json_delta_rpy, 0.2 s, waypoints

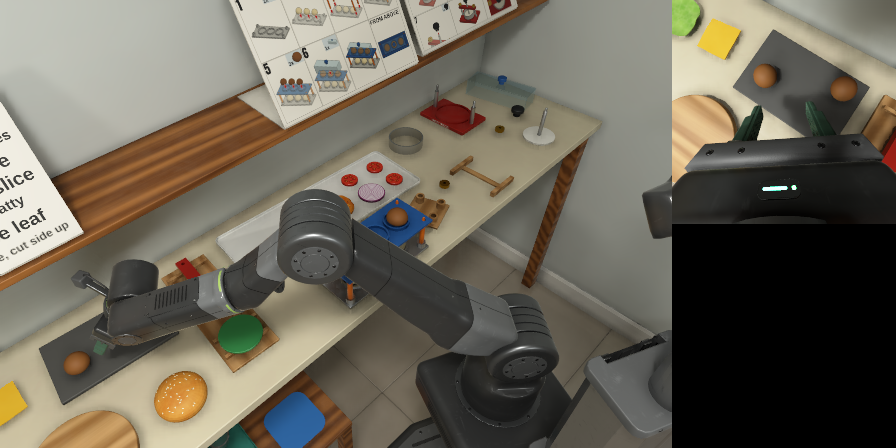R 379 714 105, 29 48 -83, 85 -52 0, 62. Base. Camera -302 415 935, 69 -19 -70, -32 -95 -5

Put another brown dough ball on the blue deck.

{"arm": {"position": {"x": -0.5, "y": 44.8, "z": -14.3}, "rotation": {"roll": 0.9, "pitch": -0.3, "yaw": 1.0}}}
